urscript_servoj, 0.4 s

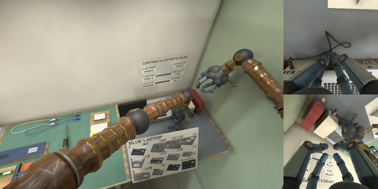R joints 64 67 -75 89 82 -85 -85, 756 -406 340, 21 36 -91, -29 91 30, 30, tips 0 -24 179, 24 0 178, 0 25 179, -25 0 178. L joints -29 58 -56 28 46 -76 21, 670 -282 57, 0 0 -100, -85 53 0, 1, tips 0 8 181, 6 -2 182, 1 -13 179, -10 1 183. Torso joints 528. Base. Camera 114 -7 952, 68 0 -73, 0 -100 0
servoj([1.1181, 1.1635, -1.3014, 1.5508, 1.4243, -1.4791, -1.4884]) # right
rq_move(216) # right
set_thumb([0.000, -0.024, 0.179]) # right
set_index([0.024, 0.000, 0.178]) # right
set_middle([0.000, 0.025, 0.179]) # right
set_ring([-0.025, 0.000, 0.178]) # right
servoj([-0.5107, 1.0145, -0.9742, 0.4922, 0.8090, -1.3210, 0.3668]) # left
rq_move(253) # left
set_thumb([0.000, 0.008, 0.181]) # left
set_index([0.006, -0.002, 0.182]) # left
set_middle([0.001, -0.013, 0.179]) # left
set_ring([-0.010, 0.001, 0.183]) # left
set_torso([0.528])
set_base([0.000, 0.000, 0.0000])

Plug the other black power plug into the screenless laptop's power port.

servoj([1.1160, 1.1637, -1.3016, 1.5487, 1.4239, -1.4787, -1.4882]) # right
set_index([0.024, 0.000, 0.179]) # right
set_middle([0.001, 0.025, 0.178]) # right
set_ring([-0.024, 0.000, 0.179]) # right
servoj([-0.4874, 1.0112, -0.9801, 0.5202, 0.7955, -1.3284, 0.3677]) # left
rq_move(255) # left
set_thumb([0.000, -0.035, 0.146]) # left
set_index([-0.054, 0.000, 0.125]) # left
set_middle([0.000, 0.037, 0.131]) # left
set_ring([0.049, 0.000, 0.126]) # left
set_base([0.000, 0.000, -0.0005])
